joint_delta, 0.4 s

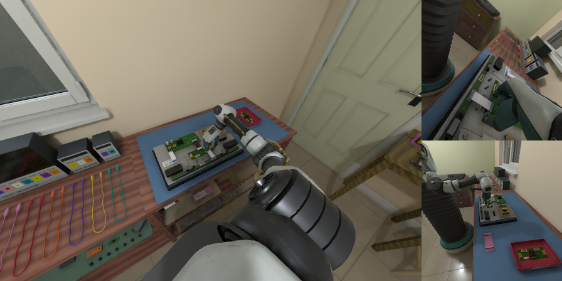R joints 18 48 78 82 -93 -79, 418 -445 97, 0 0 -100, 27 96 0, 17, tips 14 25 124, 15 69 126, 7 43 73, -10 40 64, -22 40 57. Torso joints 409. Base. Head -46 46. Camera 52 -63 713, 48 -50 -72, -72 -70 0

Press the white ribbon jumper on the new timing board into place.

R458535524543519494501t500500500i500500500m500500501r500500502l501500502 B500500500
